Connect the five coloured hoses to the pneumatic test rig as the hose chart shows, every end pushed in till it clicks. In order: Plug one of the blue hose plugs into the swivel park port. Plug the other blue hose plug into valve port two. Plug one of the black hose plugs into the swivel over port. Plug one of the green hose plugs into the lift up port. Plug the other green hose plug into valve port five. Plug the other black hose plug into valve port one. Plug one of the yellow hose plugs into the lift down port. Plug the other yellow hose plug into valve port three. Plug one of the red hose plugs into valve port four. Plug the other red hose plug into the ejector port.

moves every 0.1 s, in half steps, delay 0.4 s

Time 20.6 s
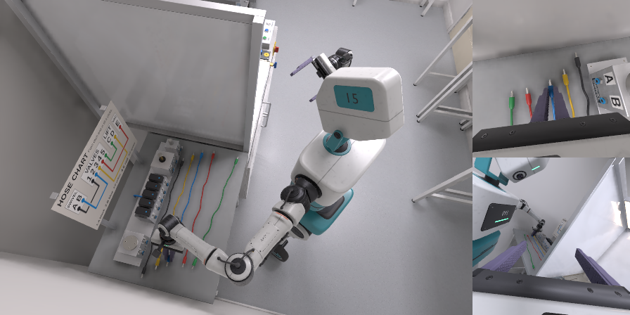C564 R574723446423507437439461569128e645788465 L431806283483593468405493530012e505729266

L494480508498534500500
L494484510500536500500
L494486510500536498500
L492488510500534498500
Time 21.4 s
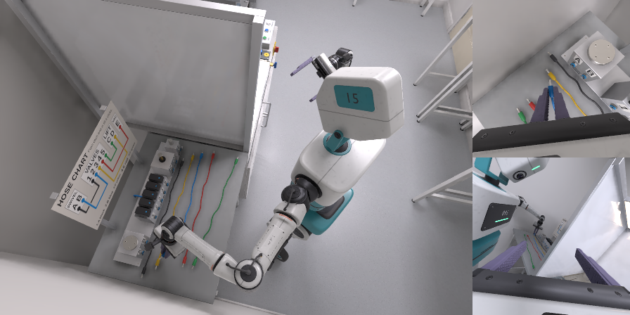C564 R574723446423507437440461569128e645788465 L429796286471594480433496574012e512725261

L494498510498534500500
L494500512498534498500
L492504512498534498500
L492506512500536500500
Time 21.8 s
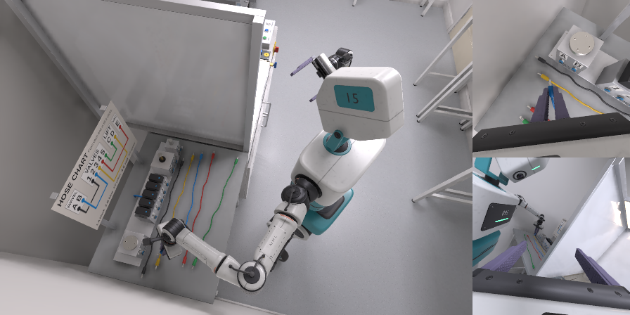C564 R574723446423507437439461569128e645788465 L428794289467593487456496590012e514724259

L492506510500536500500
L490506510498534500500
L488508510498534500500
L486512511498534500500
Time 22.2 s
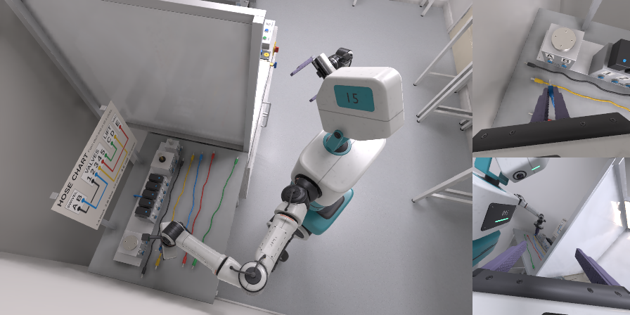C564 R574723446423507437439461569128e645788465 L426795291465594495481498598012e515723259

L486512511500532502500
L484512509500528502500
L482514507500516500500
L480514507
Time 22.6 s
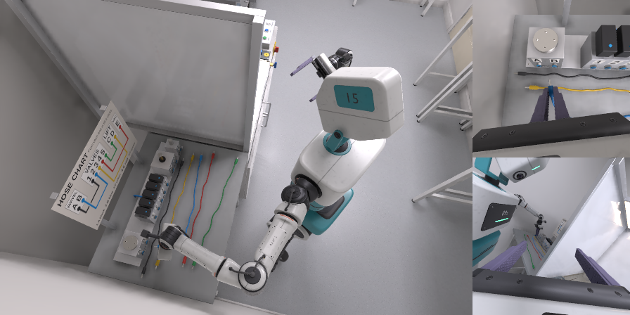C564 R574723446423507437439461569128e645788465 L424796294465594503508499600012e515723259

L488510504
L496502500
hold
hold
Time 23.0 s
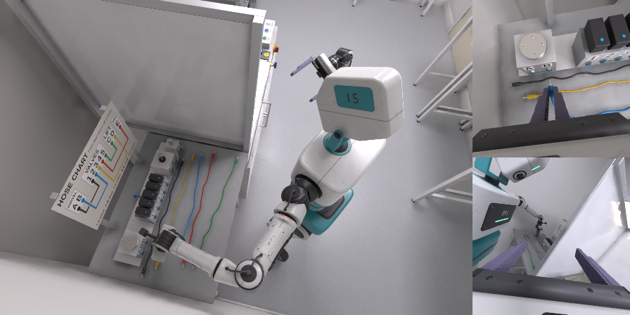C564 R574723446423507437440461569128e645788465 L420799296466594509524499597012e513725260

hold
L496500500
L492500502
L488498502498500500500
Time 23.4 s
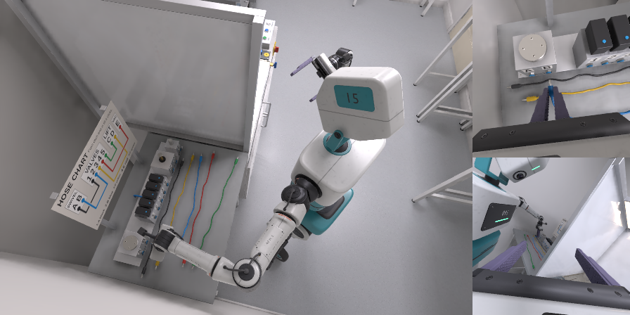C564 R574723446423507437440461569128e645788465 L419800296466594509524500597012e511726261

L488498500
L490500500
L490500502500500502500
L490500502
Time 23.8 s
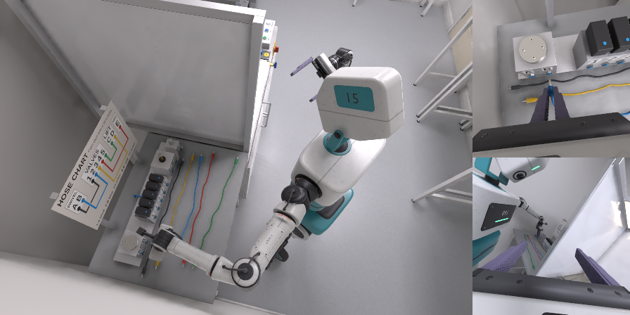C564 R574723446423507437440461569128e645788465 L418800296466594509524500597012e510726262

L490500502
L490500502
L488498502
L488498502
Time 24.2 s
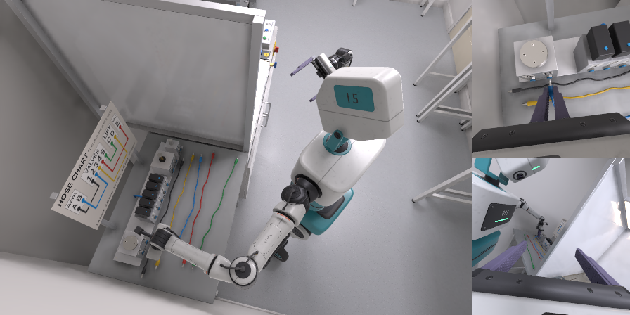C564 R574723446423507437439461569128e645788465 L416800296465593508524500597012e509727263

L486500503
L486500503
L486500503
L484500503
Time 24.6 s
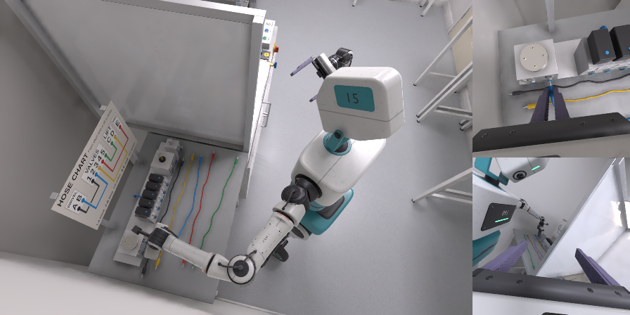C564 R574723446423507437440461569128e645788465 L414800297466594508524500597012e507728264

L482500505
L478500505
L478500505
L482500505
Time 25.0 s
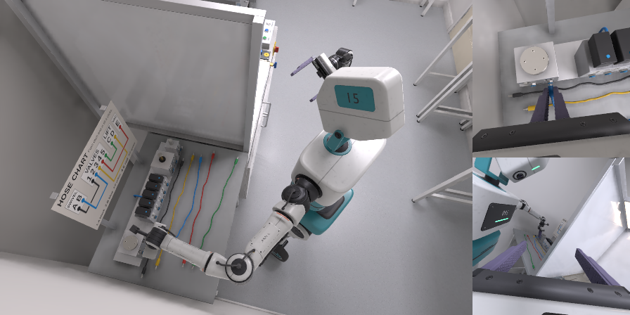C564 R574723446423507437440461569128e645788465 L412800297466594508524500597012e505729266

hold
hold
L490500502
L498500500
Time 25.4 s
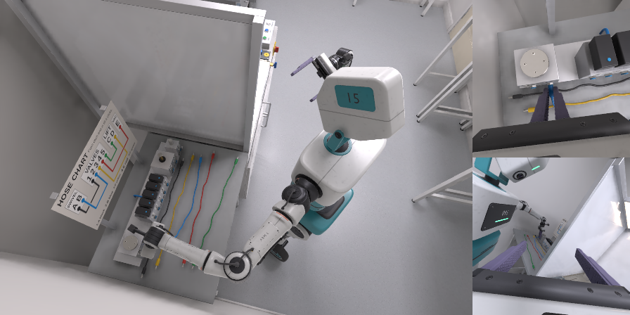C564 R575723446423507437440461569128e645788465 L411800298467594508524500597012e504730267

L502500500
L506500498
L508500500
hold
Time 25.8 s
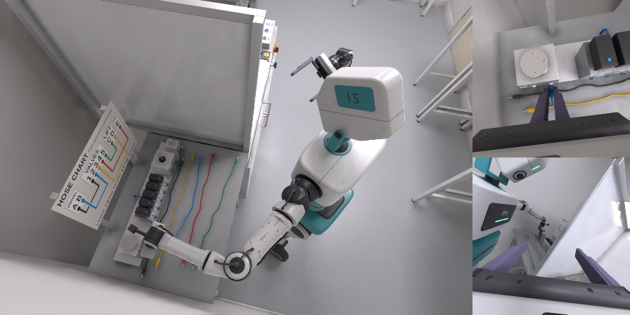C564 R574723446423507437440461569128e645788465 L411800298466594508524501597012e504730267

hold
L504500500500500498516
hold
hold
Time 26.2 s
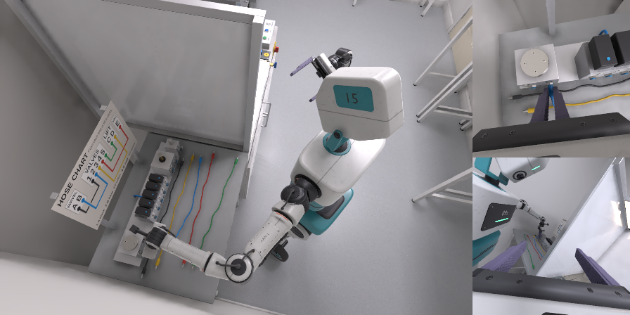C564 R574723446423507437439461569128e645788465 L411800298464593508524501597012e505729266

hold
hold
hold
L498500500
hold
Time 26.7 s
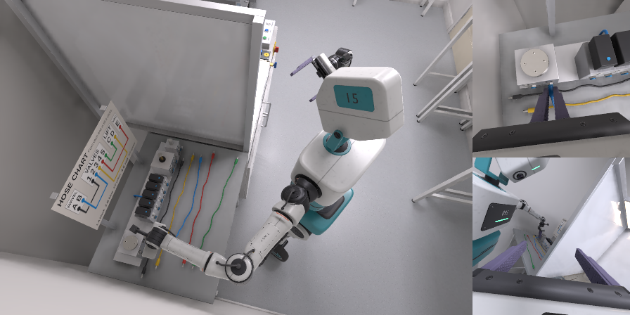C564 R574723446423507437439461569128e645788465 L411800298464593508524501597012e505729266

L500500500
hold
L506494502
L512482504
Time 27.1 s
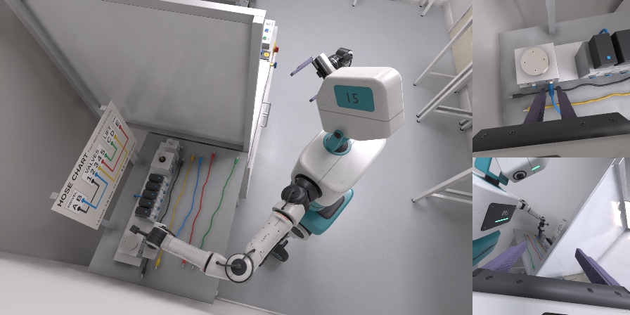C564 R574723446423507437439461569128e645788465 L412800297465593508524500597028e505729266

L521474513500506500500
L527474525500518500500e514500487
L536476541498528500500
L542476558498534500500
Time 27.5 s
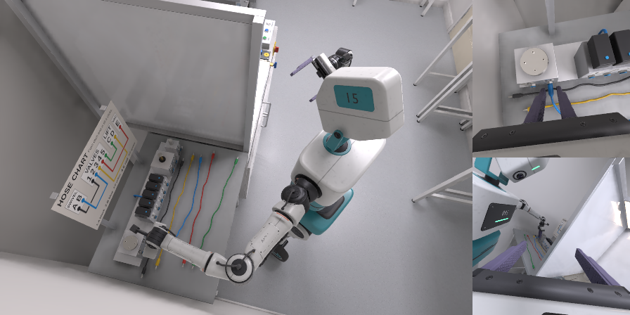C564 R574723446423507437439461569128e645788465 L412799298465593508524500597028e506729265

L547478570498536498500
L549482582498536498500
L551486590498536500500
L551490592500534500500
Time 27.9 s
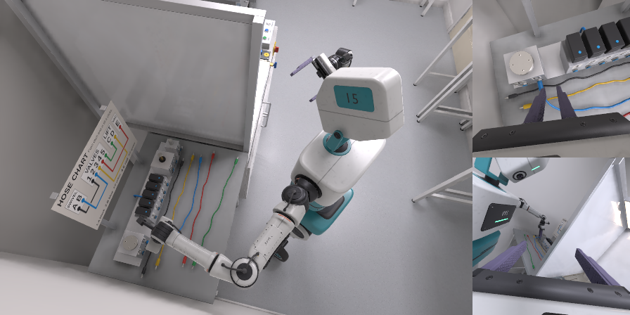C564 R574723446423507437439461569128e645788465 L419793305466593513539502592028e509728263

L548494594500532498500
L546498596500530498500
L544498598500530500500
L544500596498530500500
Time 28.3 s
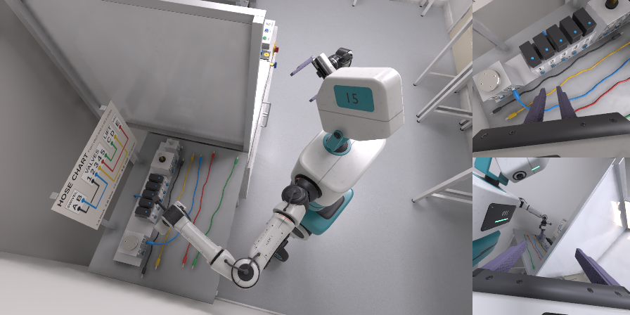C564 R574723446423507437439461569128e645788465 L430789323470593519562504578028e509728263

L542502597498532500500
L540506599500532500500
L540508599500532500500
L538510599500532500500
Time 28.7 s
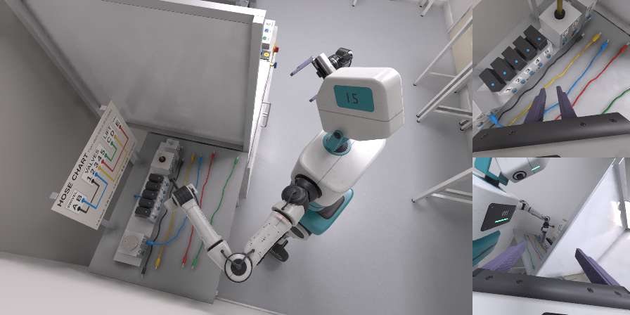C564 R574723446423507437439461569128e645788465 L441788344476594525579504561028e504730267

L536512597500534502500e460518560
L531514593500534502500
L527518587500534502500
L525524577500536502500
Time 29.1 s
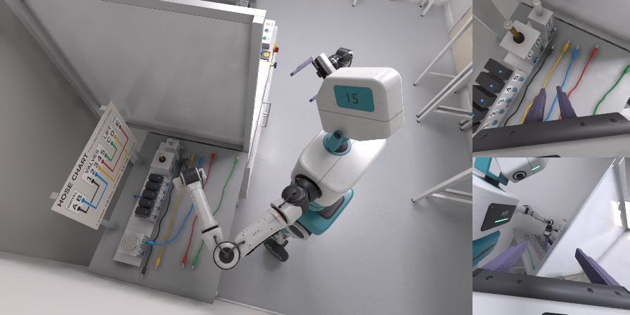C564 R574723446423507437439461569128e645788465 L450790366482594529591505540028e495736277

L518524563500536502500
L514524548500532502500
L509522532500524500500
L505520518500514500500
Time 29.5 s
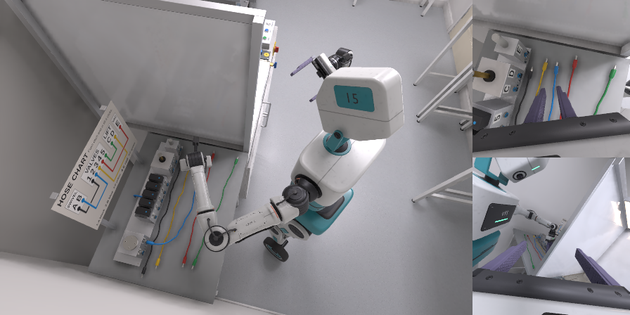C564 R574723446423507437440461569128e645788465 L457794386489594532599506515028e487740291

L502514510
L500506504502502500500
hold
hold
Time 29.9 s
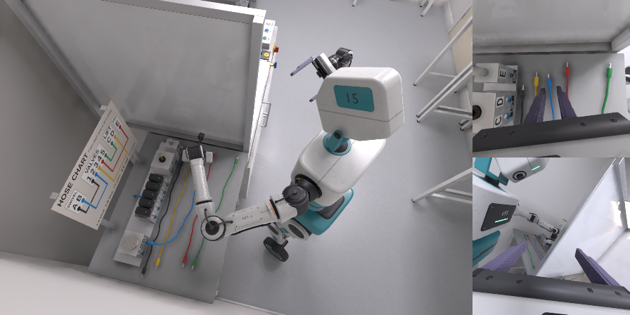C564 R574723446423507437440461569128e645788465 L460799396496594533600507493028e483744301

hold
L498504508
L497510516
L495520520
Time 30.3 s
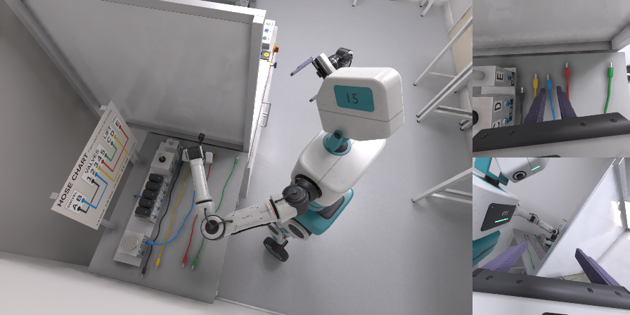C564 R574723446423507437440461569128e645788465 L460800396496594534599507491028e483745302

L493526522500498502500
L495532516
L496534508
L498530502
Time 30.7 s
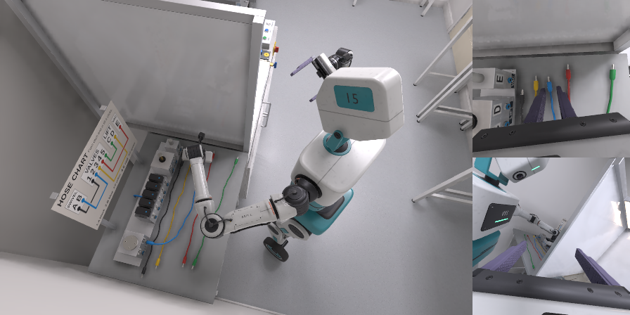C564 R574723446423507437440461569128e645788465 L459802399496594534599507491028e483745303

L498520500
hold
L500504500
L500504500500500500472
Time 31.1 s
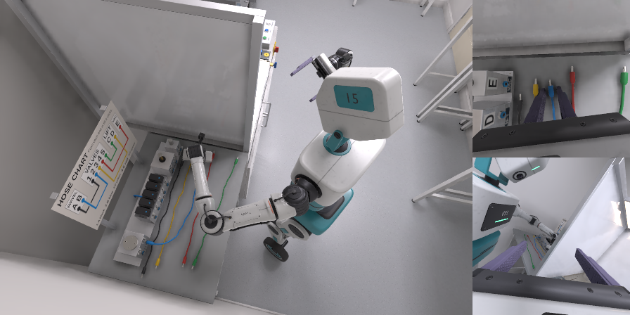C564 R574723446423507437439461569128e645788465 L458809402496594534599508492028e483748307

hold
hold
hold
hold
hold
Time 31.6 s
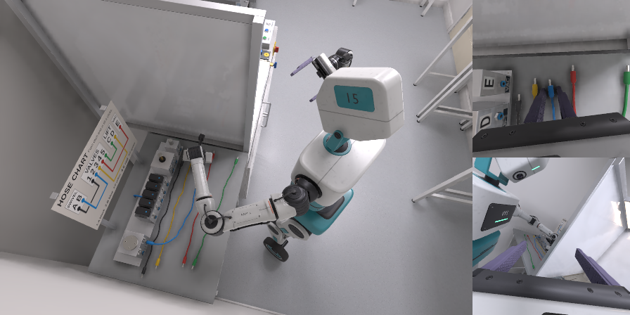C564 R574723446423507437440461569128e645788465 L458810402496594534599508492028e483749307

hold
hold
L498492498
L498480494498496500500
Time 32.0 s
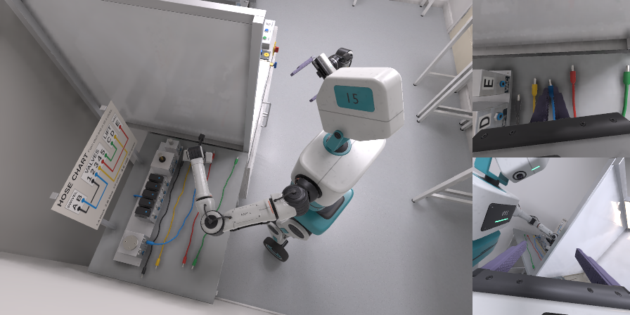C564 R574723446423507437440461569128e645788465 L458810402496594534599507492012e483749307

L500464488500486498500
L501456480500476498500
L503450468500470498500
L502448458500468498500
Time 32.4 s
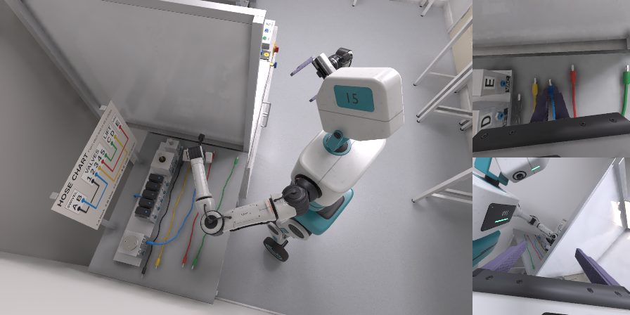C564 R574724446423507437439461569128e645788465 L458809401495594534599508492012e483749306

L500450448500466498500
L498454438500466498500
L493458432500466496500
L491464428500466496500
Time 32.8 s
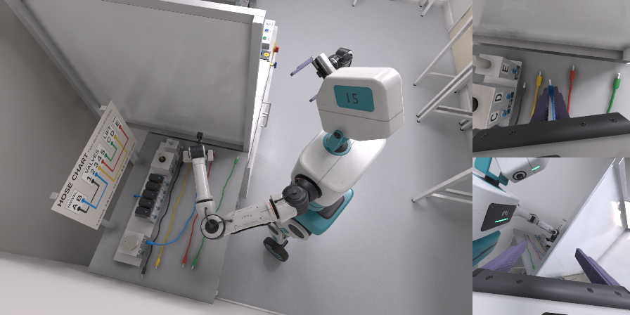C564 R574723446423507437439461569128e645788465 L458799396490594533599506512012e483745302

L487472424500466498500
L483478421500466498500
L479484419500466498500
L475492421500466498500
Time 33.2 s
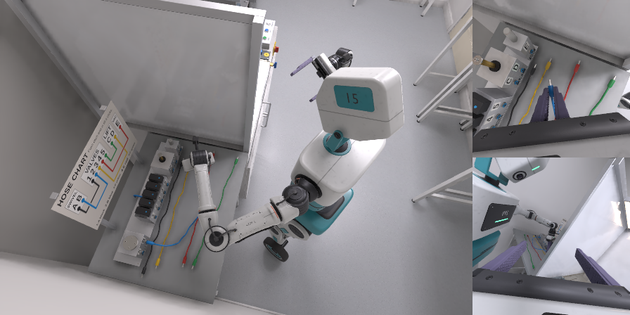C564 R574723446423507437439461569128e645788465 L457789382483594530593505538012e487740292

L471502421500466498500
L467508423500466498500
L463514427500466500500
L461520431500464500500
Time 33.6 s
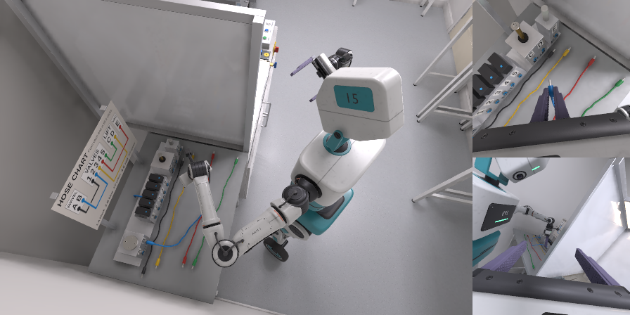C564 R574723446423507437439461569128e645788465 L453785364477594525579503561012e493735279

L458526438500464500500
L456530444500466500500
L456534452502466500500
L456534460502466500500
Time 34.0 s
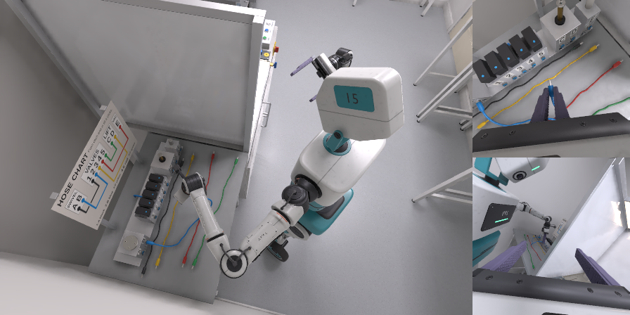C564 R574723446423507437439461569128e645788465 L445787348472594519561502579012e500732270

L461532469500472500500
L463528481500478500500
L470524491500488500500
L478518497500496502500
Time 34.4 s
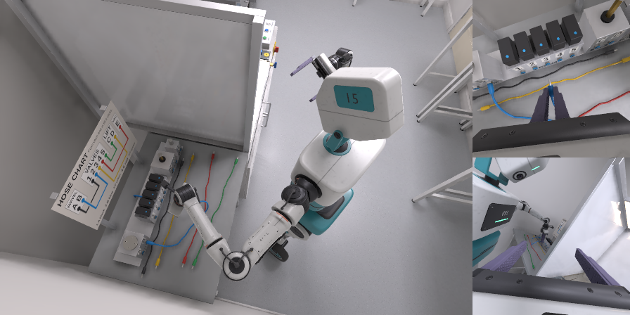C564 R574723446423507437440461569128e645788465 L436794336469594512537500593012e503731268

L488508500
hold
hold
hold
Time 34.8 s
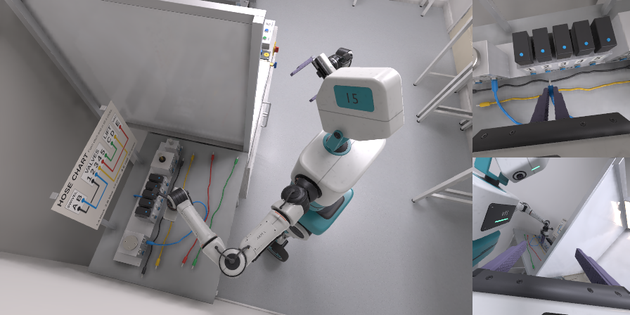C564 R574723446423507437440461569128e645788465 L428800332468594508524500597012e500733271

hold
hold
hold
L496500500
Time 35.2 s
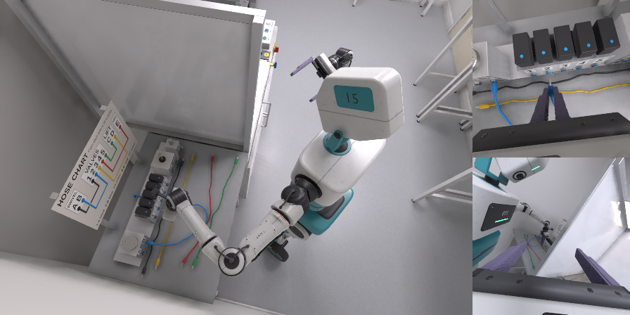C564 R574723446423507437440461569128e645788465 L427800332467594508524500597012e500733271

L490498502
L490498504
L490498502500498500500
L490498500
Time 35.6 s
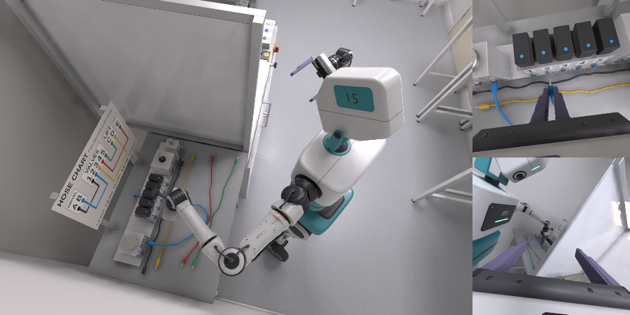C564 R574723446423507437439461569128e645788465 L427800332467594508524500597012e500733271

L490500502
L490500502
L490500502
L490500502
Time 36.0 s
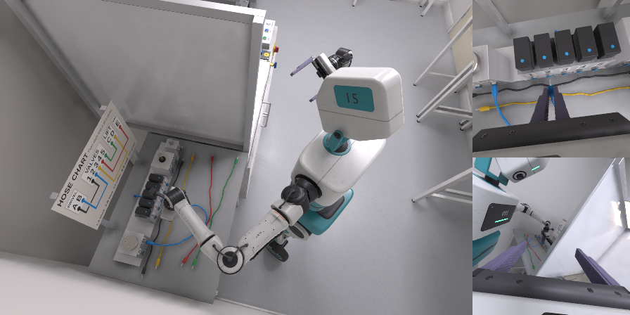C564 R574723446423507437440461569128e645788465 L425800333467594508523500597012e498734273

L490500502
L488500502
L486500503
L486500503
